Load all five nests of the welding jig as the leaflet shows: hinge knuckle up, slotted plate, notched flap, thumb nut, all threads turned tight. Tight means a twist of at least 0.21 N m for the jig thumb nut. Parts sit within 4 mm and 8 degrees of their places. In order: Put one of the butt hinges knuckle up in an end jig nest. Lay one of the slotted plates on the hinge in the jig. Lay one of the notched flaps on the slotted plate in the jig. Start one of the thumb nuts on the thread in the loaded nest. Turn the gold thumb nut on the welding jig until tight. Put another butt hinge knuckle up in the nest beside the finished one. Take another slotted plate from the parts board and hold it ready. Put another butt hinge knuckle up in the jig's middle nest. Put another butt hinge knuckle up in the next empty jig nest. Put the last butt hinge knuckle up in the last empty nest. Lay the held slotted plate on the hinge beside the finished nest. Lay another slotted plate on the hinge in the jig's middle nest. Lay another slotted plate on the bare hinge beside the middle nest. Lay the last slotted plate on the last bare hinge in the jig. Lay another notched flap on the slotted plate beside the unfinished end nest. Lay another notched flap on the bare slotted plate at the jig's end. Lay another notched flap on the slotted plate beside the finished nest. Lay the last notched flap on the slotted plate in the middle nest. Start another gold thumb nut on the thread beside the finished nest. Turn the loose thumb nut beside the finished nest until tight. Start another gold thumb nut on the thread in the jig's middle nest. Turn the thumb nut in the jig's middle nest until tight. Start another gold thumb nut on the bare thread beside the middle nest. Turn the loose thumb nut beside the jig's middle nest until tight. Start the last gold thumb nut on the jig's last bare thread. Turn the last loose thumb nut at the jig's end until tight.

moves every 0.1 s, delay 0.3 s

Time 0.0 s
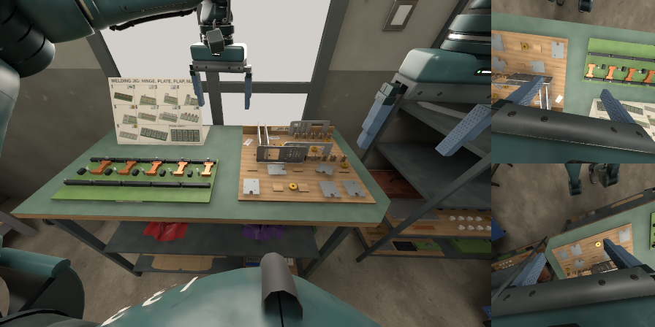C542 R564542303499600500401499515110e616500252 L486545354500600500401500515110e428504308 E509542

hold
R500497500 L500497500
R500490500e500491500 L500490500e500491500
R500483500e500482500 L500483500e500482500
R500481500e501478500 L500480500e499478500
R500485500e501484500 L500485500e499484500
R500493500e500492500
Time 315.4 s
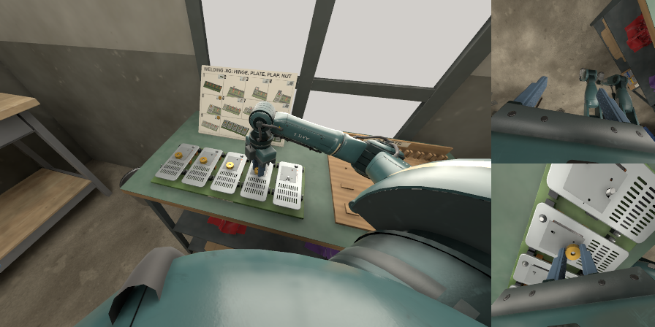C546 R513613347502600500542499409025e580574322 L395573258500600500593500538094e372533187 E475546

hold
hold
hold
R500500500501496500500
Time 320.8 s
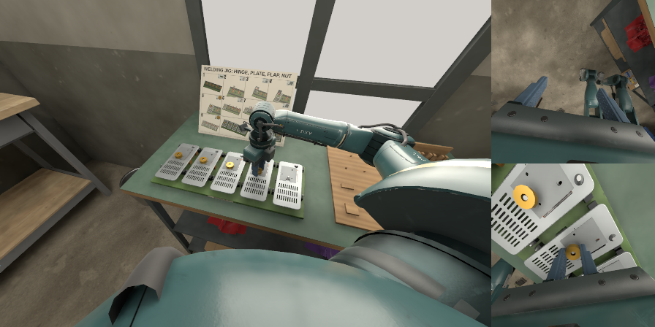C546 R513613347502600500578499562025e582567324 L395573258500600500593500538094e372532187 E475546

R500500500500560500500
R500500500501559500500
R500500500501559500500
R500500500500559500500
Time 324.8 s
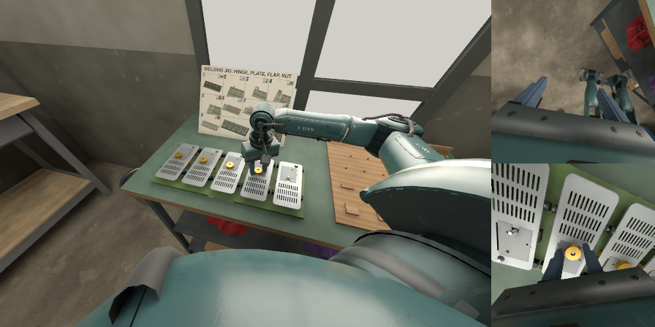C546 R513613347501600500408501460036e583560326 L395573258500600500593500538094e372532187 E475546

R500500500500500500477
hold
hold
hold
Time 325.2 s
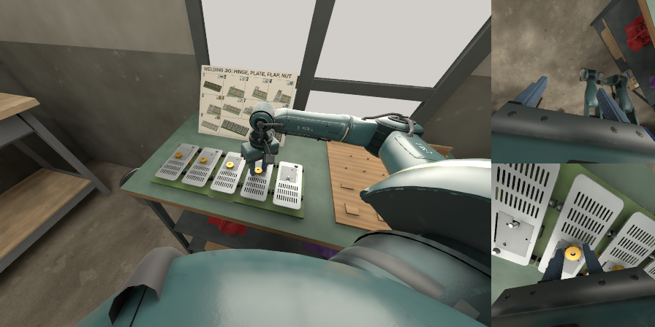C546 R513613347501600500409501459034e583560326 L395573258500600500593500538094e372532187 E475546

hold
hold
R500500500500513500500
R500500500500536500500
R500500500500552500500
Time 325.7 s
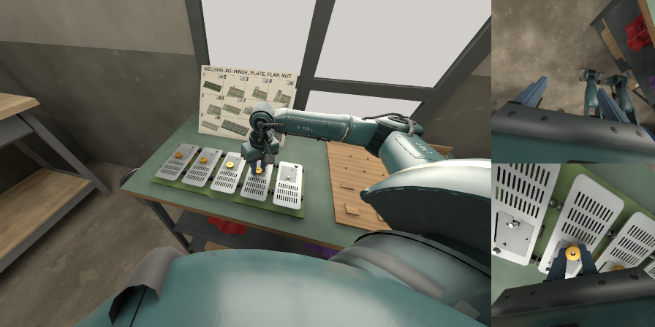C546 R513613347501600500409501458025e583560326 L395573258500600500593500538094e372532187 E475546

R500500500500558500500
R500500500500559500500
R500500500500559500500e500501500
R500500500500559501500
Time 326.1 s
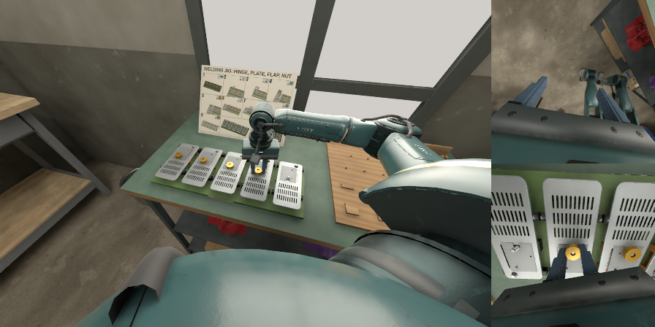C546 R513613347502600500402502521025e583562325 L395573258500600500593500538094e372532187 E475546

R500500500500559501500
R500500500500559500500
R500500500500559500500
R500500500501559500500
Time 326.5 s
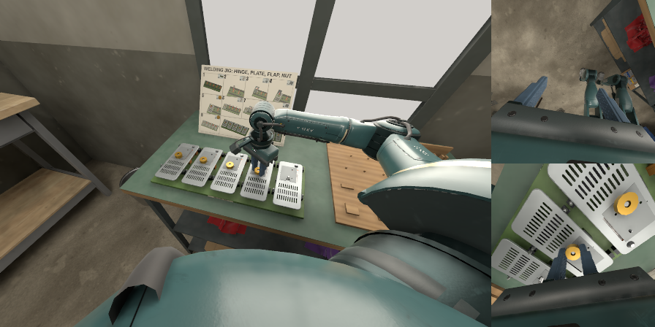C546 R513613347502600500452501587025e583562325 L395573258500600500593500538094e372532187 E475546

R500500500501559500500
R500500500501559500500
R500500500501560500500
R500500500501560500500
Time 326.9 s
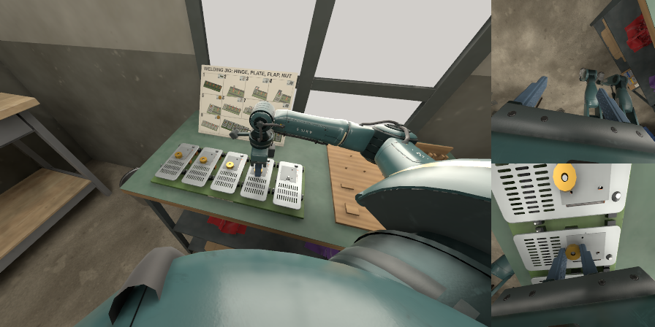C546 R513613347502600500534500594025e582565324 L395573258500600500593500538094e372532187 E475546

R500500500500559500500
R500500500500559500500
R500500500500559500500
R500500500500559500500
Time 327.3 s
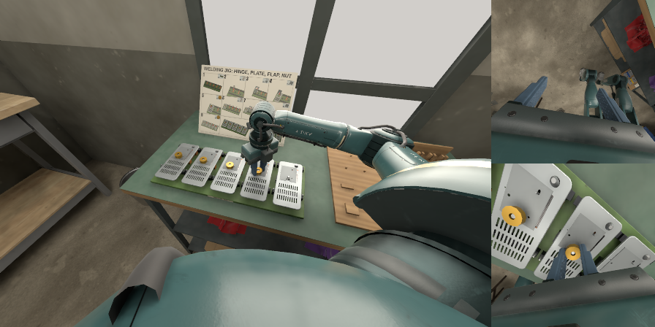C546 R513613347501600500593499536025e582568324 L395573258500600500593500538094e372532187 E475546

R500500500500559500500
R500500500500555500500
R500500500500547500500
R500500500500538500500
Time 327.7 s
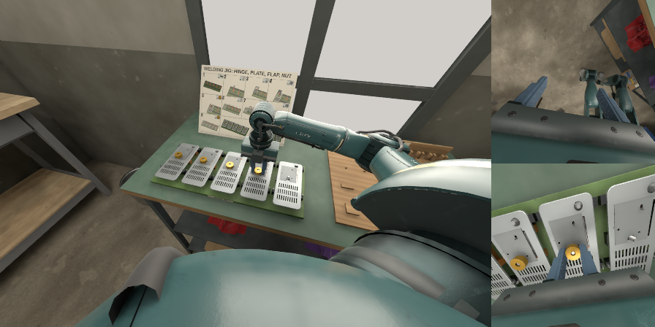C546 R513613347501600500589498454025e581571323 L395573258500600500593500538094e372532187 E475546

R500499500500529500500
R500499500500520500500
hold
hold
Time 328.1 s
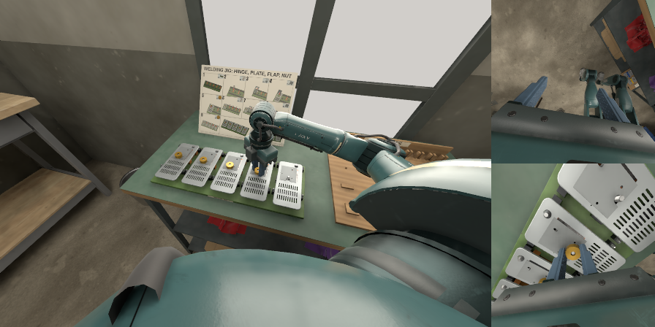C546 R513613347502600500551499414025e580573322 L395573258500600500593500538094e372532187 E475546

hold
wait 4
R500499500500515500500
R500499500500526500500
R500499500500521500500e500499500
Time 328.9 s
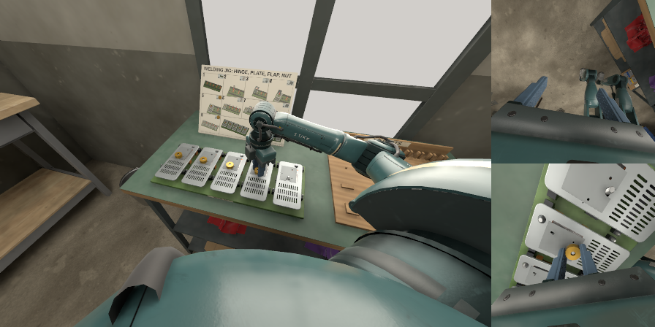C546 R513613347502600500544499410026e580573322 L395573258500600500593500538094e372532187 E475546

hold
hold
hold
R500499500500501500511
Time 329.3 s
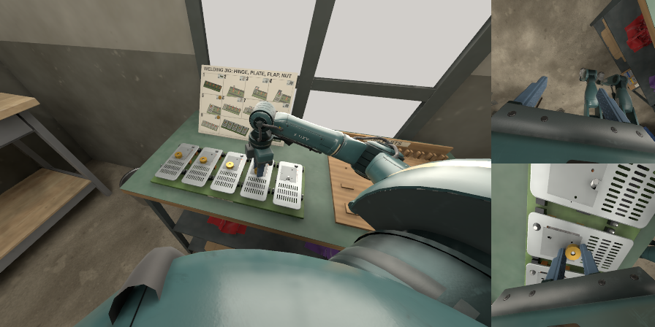C546 R513613347501600500521499402027e580574322 L395573258500600500593500538094e372532187 E475546

hold
hold
R500500500
hold
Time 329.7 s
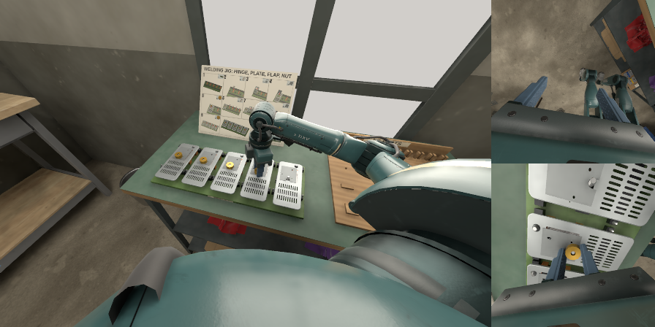C546 R513613347501600500520499402036e580574322 L395573258500600500593500538094e372532187 E475546

hold
hold
hold
R500501500
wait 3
R500488500
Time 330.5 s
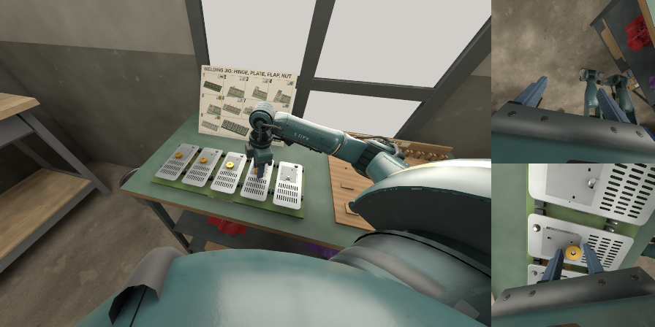C546 R513613347502600500520499402038e580574322 L395573258500600500593500538094e372532187 E475546

R500476500
R500469500e500481509
R500472500e502477509
R501483500e502483506
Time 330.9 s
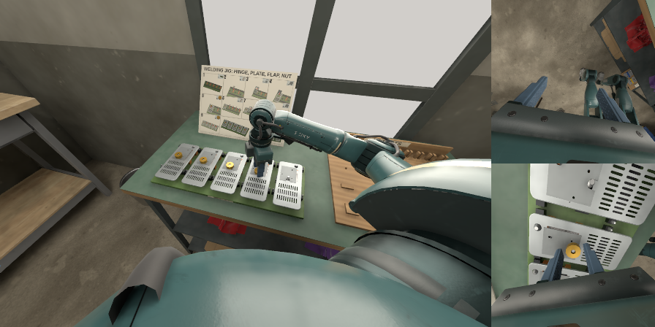C546 R512608347501600500520499402038e580572323 L395573258500600500593500538094e372532187 E475546

R500494500
hold
R500500500
hold
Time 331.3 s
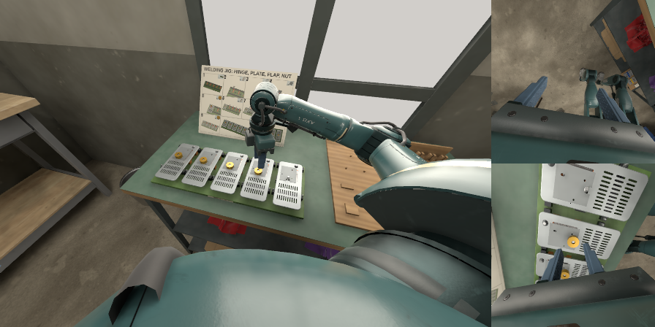C546 R513600347501600500520499402038e580565325 L395573258500600500593500538094e372532187 E475546

B498497499
B494492498
B490487497
B486482496
B482477494
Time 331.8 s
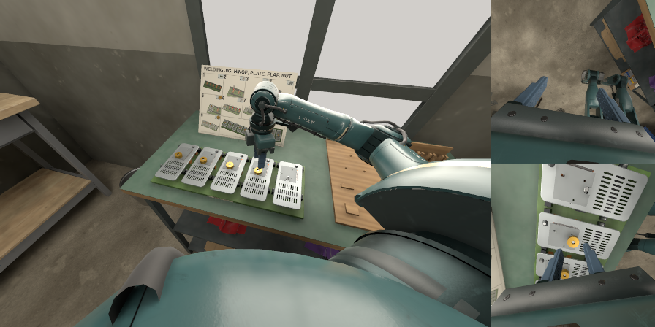C546 R513600347501600500520499402038e581565325 L395573258501600500593499538094e373532187 E475546

B479473493
B476469493
B474466492
B472464491
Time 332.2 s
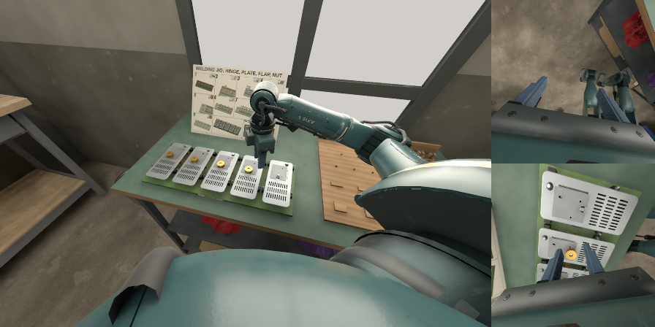C546 R513600347501600500520499402038e583565325 L395573258501600500593499538094e374532187 E475546

B471463491
B470462491
B471463491
B472464491
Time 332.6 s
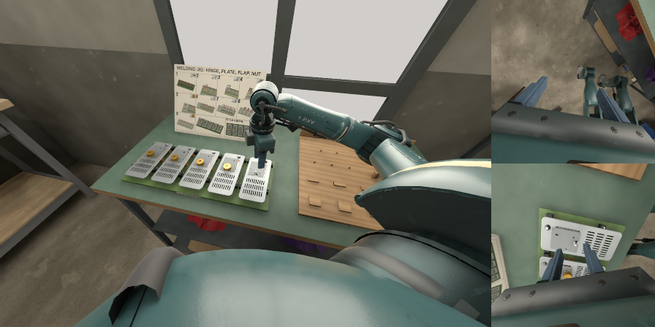C546 R513600347501600500520499402038e583566324 L395573258500600500593500538094e374532187 E475546

B473465491
B475467492
B477471493
B480475494
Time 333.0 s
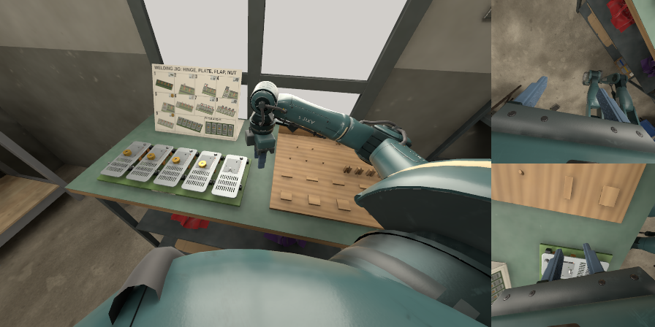C546 R513600347501600500520499402038e583566324 L395573258500600500593500538094e374532187 E475546

B484480495
B488484496
B492489497
hold
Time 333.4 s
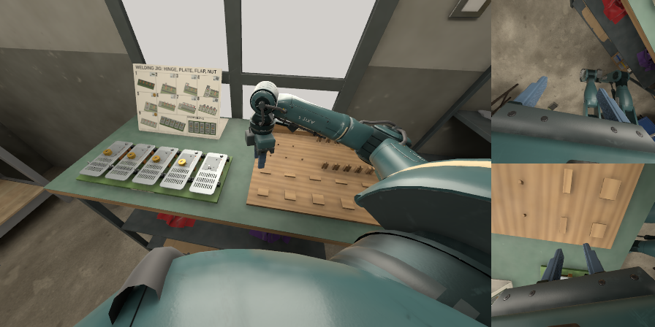C546 R513600347501600500520499402038e581566325 L395573258500600500593500538094e373532187 E475546

hold
hold
hold
hold
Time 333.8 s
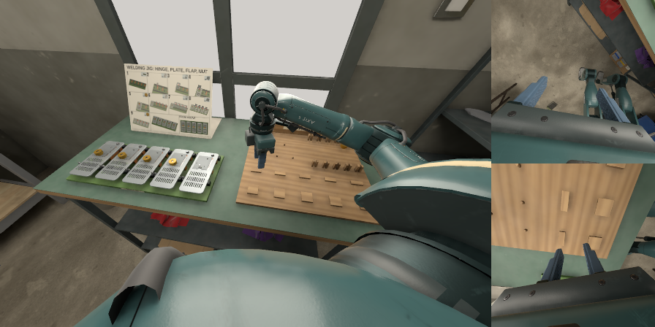C546 R512600347501600500520499402038e580566325 L395573258500600500593500538094e371532187 E475546

hold
hold
R513501506500495500504
R528502512500489500500
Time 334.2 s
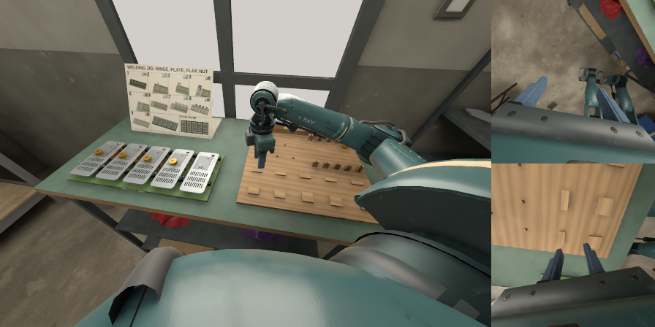C546 R513600347501600500520499402038e580566325 L395573258500600500593500538094e372532187 E475546

R541502517500484500500
R548503520500480500500
R552503523500479500500
R552503523500479500500
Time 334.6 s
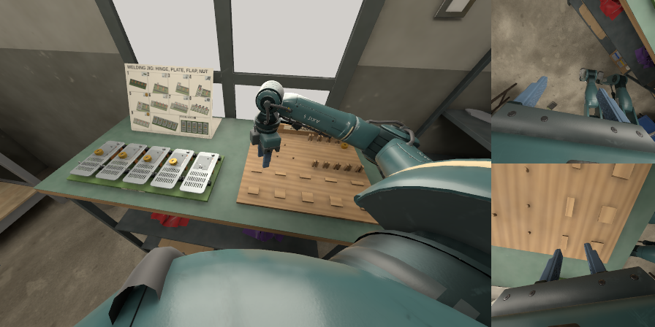C546 R520601350501600499530499405042e588563322 L395573258500600500593500538094e372532187 E475546

R552503523500478500500
R552503522501478500500
R552503522501478500500
R552503522500479500500
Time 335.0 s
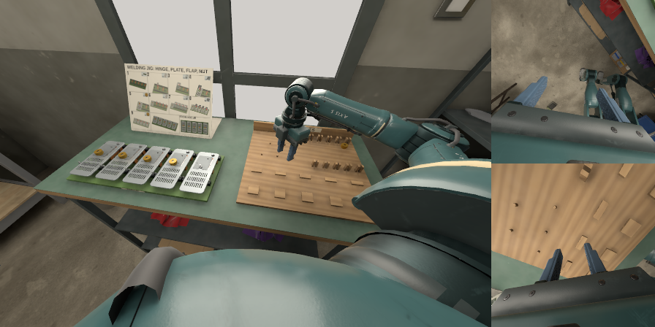C546 R542602359501600499557499418042e601557314 L395573258500600500593499538094e372532187 E475546

R552503523500479500500
R552503523500478500500
R552504522501478499500
R552503522501478500500
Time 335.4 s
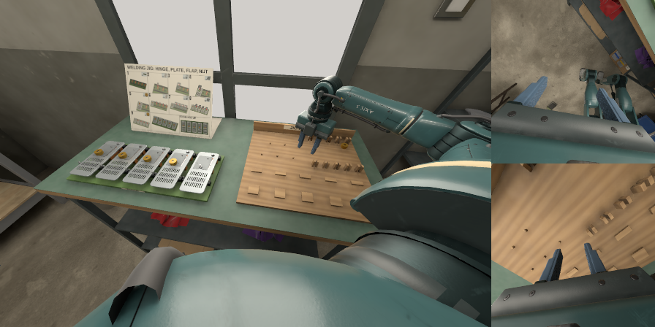C546 R563603368500600499579499439042e608552308 L395573258500600500593499538094e372532187 E475546

R552503523500478500500
R552503523500479500500
R551504523501479499500
R548504522501480499500
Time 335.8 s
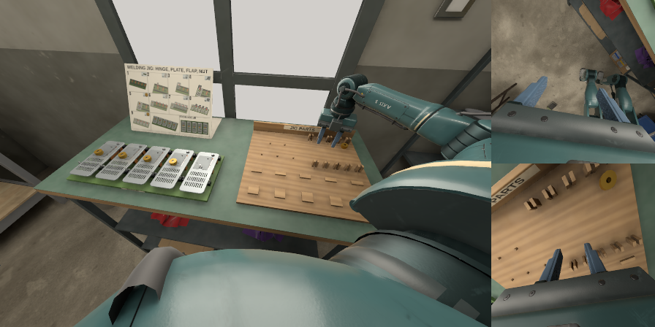C546 R586604377499600499594500466042e609551307 L395573258500600500593499538094e372532187 E475546

R533509515501485499500
R518513508500492499500
R507510503500496499500
hold
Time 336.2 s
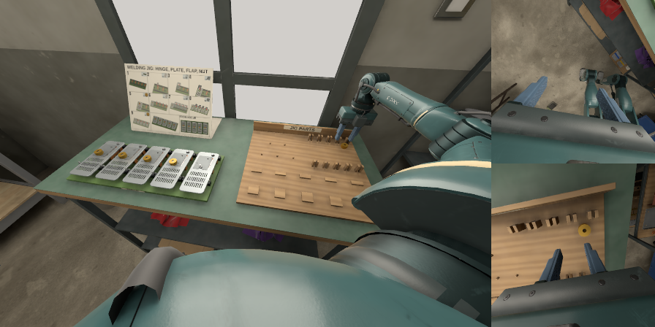C546 R606606386499600499600501494042e604553312 L395573258500600500593500538094e372532187 E475546

hold
hold
hold
hold
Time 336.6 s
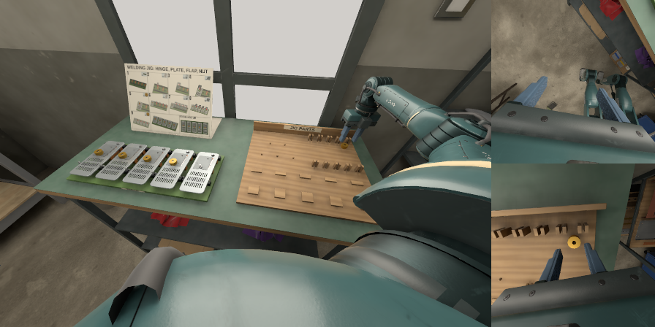C546 R609609387500600499600500499042e603554313 L395573258500600500593500538094e372532187 E475546

R499500501
hold
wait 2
R501508502
R503516503501500500500
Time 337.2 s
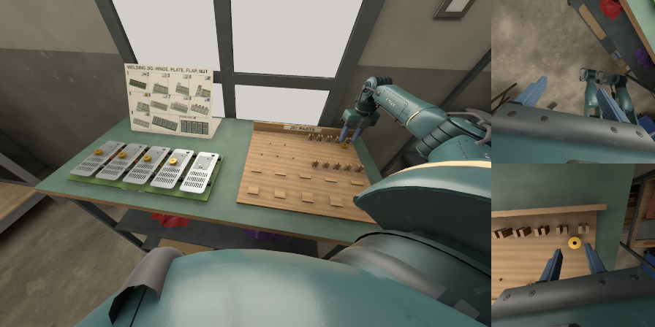C546 R609609387500600499600500499042e603554313 L395573258500600500593500538094e372532187 E475546

R502518502
R501514501
R500510500
R500508500
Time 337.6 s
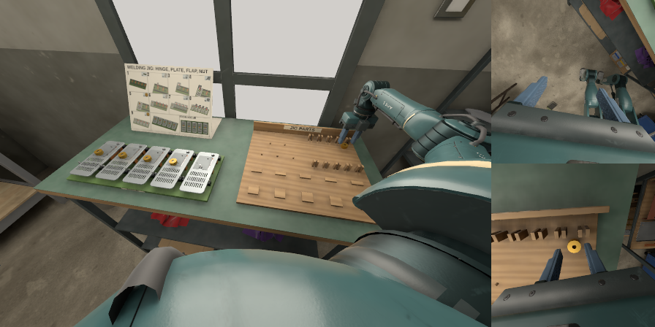C546 R610614388500600500600500499042e602556313 L395573258500600500593500538094e372532187 E475546

R500505500
R500503500
hold
hold
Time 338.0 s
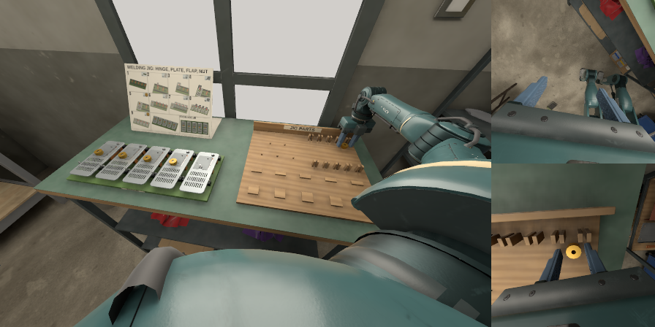C546 R610618388500600500600500499042e601557314 L395573258500600500593500538094e372532187 E475546

R500500501500500500472
hold
hold
hold
hold
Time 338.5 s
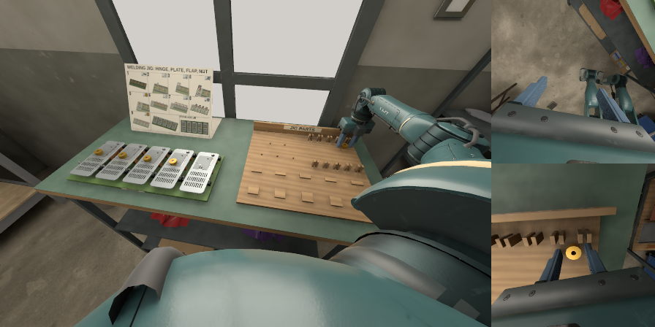C546 R610618388500600500600500499037e601557314 L395573258500600500593500538094e372532187 E475546

hold
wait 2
R500487500
R498474499500499500500
R490466497500493500500
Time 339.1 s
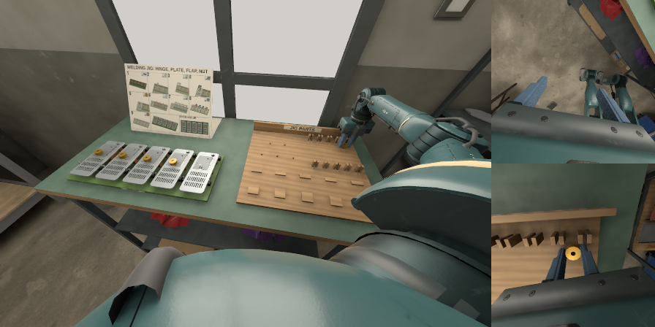C546 R610618388500600500600500499027e601557314 L395573258500600500593500538094e372532187 E475546

R479468495500484500500
R463478492500472500500
R450491488500462500500
R443499486499458501500
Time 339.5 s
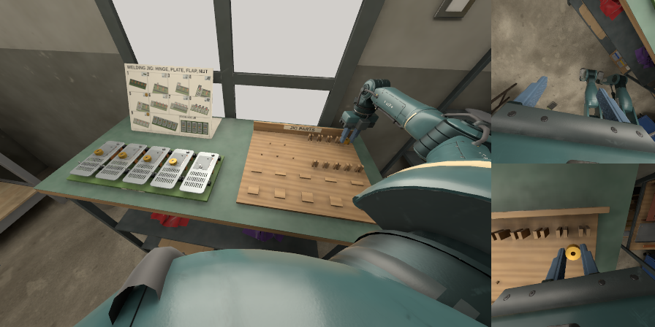C546 R607608388500600500600500506027e604553312 L395573258500600500593500538094e372532187 E475546

R443500486499457501500
R442499486500456501500
R443499486500456500500
R443499486500457500500
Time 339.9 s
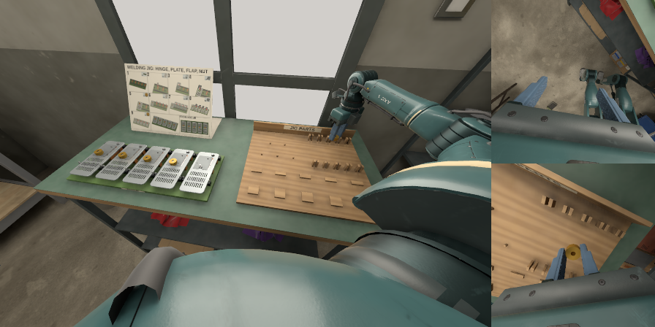C546 R586604383500600500582500557027e605553311 L395573258500600500593500538094e372532187 E475546

R443499486500457500500
R443499486500457500500
R443499486500457500500
R443498487500457501500
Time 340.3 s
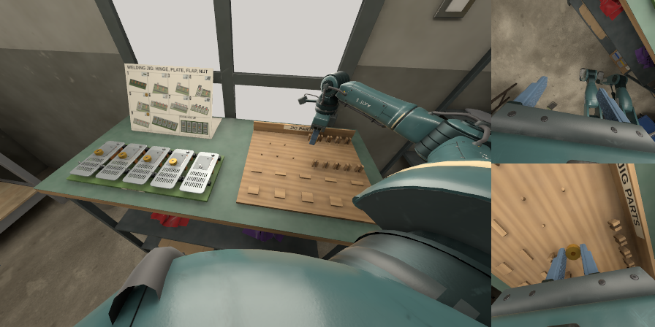C546 R562603377500600500532500595027e600556315 L395573258500600500593500538094e372532187 E475546

R443498487500457501500
R443499487500457500500
R443499486500457500500
R443499486501457500500
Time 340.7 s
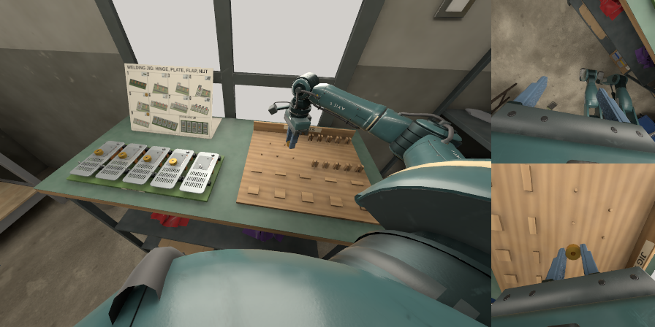C546 R539603372500600500470500596027e590560322 L395573258500600500593500538094e372532187 E475546

R444499486501457500500
R443498486500457500500
R443498486500457501500
R443499487501457501500
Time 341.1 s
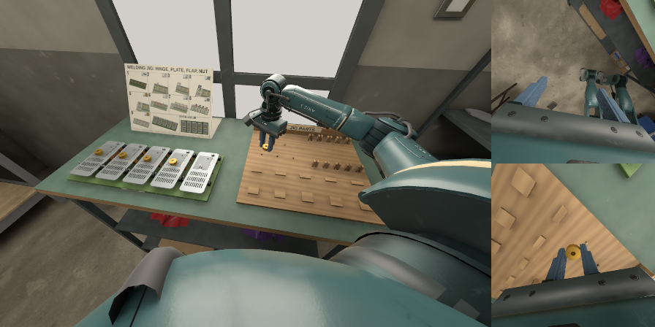C546 R515603367500600500420500560027e575562329 L395573258500600500593500538094e372532187 E475546

R444499487501457501500
R444499486501457500500
R444499486501457500500
R443499486501456500500
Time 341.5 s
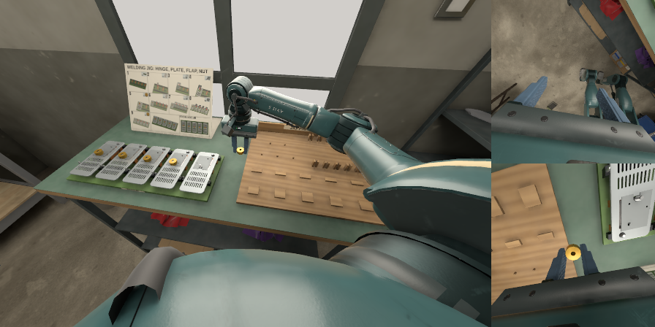C546 R491602361499600500400499501027e556561333 L395573258500600500593500538094e372532187 E475546

R447500487501459500500
R463506491500472500500
R482512496500486501500
R494510499500495501500
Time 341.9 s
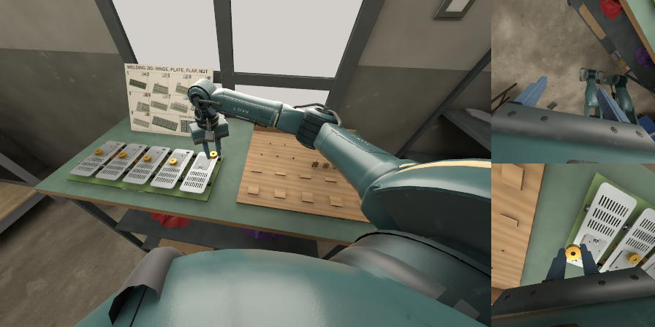C546 R467602356500600500419500442027e535558333 L395573258500600500593500538094e372532187 E475546

hold
hold
R501500500500500500500
R501501501
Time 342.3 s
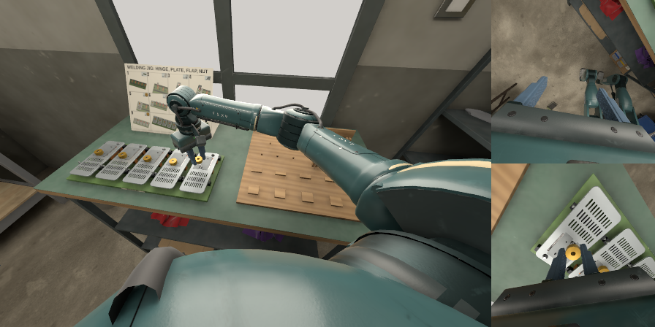C546 R459606354500600499432499427027e530558332 L395573258500600500593500538094e372532187 E475546

R501506501500500499500
R501510501500500497500
R500510501
R500507501
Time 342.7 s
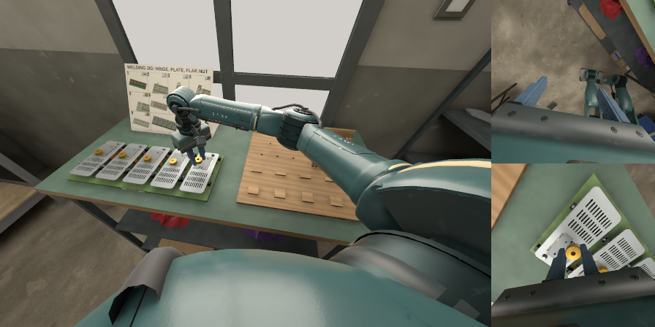C546 R460606354500600499432499427027e530559332 L395573258500600500593500538094e372532187 E475546

R500505500
R500505500
R500505500
R500504500
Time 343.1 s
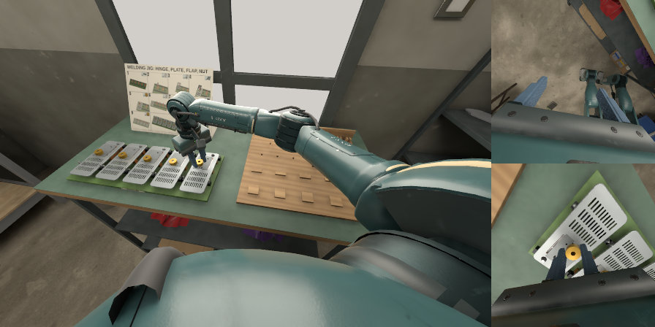C546 R460610355502600499432501427027e529560331 L395573258500600500593500538094e372532187 E475546

R500503500
hold
hold
R500502500500524500500
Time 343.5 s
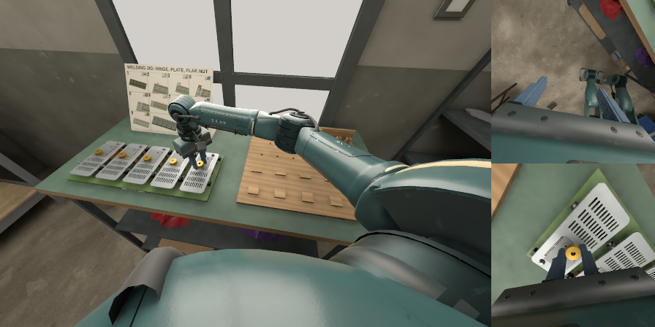C546 R460612355502600499432501427027e529560331 L395573258500600500593500538094e372532188 E475546

R500502500500548500500
R500501500500559500500
R500501500500559500500e500509497
R500501500500560500500
R500501500500560500500
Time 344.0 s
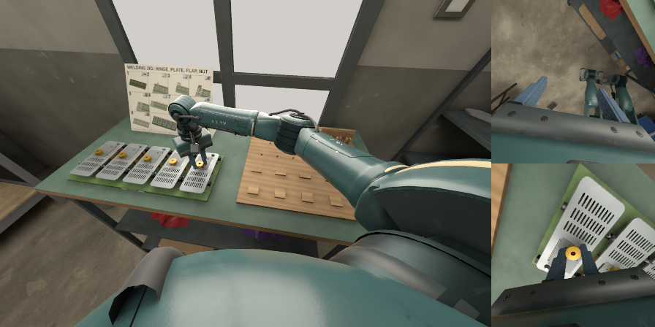C546 R460612355502600499408501462027e529562331 L395573258500600500593500538094e372532188 E475546

R500501501500559500500
R500501501500559500500
R500501501501559500500e499510496
R500501501501559500500
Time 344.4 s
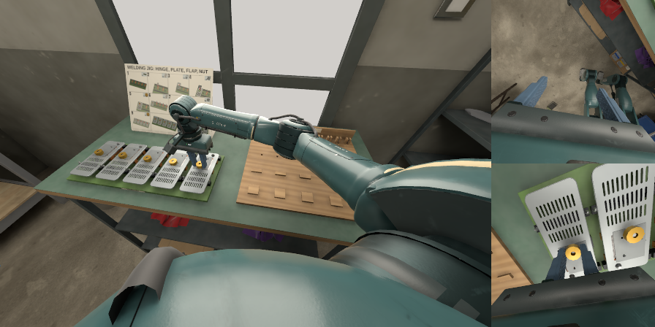C546 R460612354501600499411501545027e529565329 L395573258500600500593500538094e372532187 E475546

R500501501500559501500
R500501501500559501500
R500501501501559500500
R500501501500559500500e496511494
